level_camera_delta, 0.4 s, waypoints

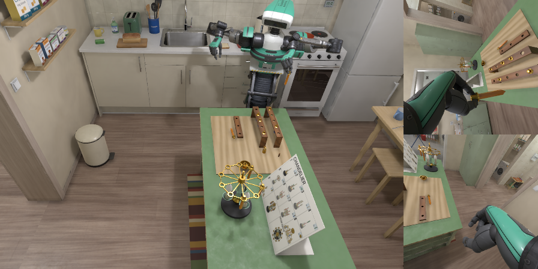R 153 897 1819, 20 97 -16, -64 1 -77, 16, tips 15 25 125, 15 68 125, 6 44 74, -10 40 66, -21 38 59. L 608 856 1562, 34 77 -53, 84 0 54, 2, tips 16 -33 124, 17 -55 126, 7 -45 63, -10 -43 56, -22 -42 51. Base. Camera 1278, 3 68 73, 100 -4 0

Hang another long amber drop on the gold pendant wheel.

R500500500500500500499t500500500i500499500m500500500l500500500 L500500499500499500498t502482494i502517493m500500500r500500500l501501500 B520385500
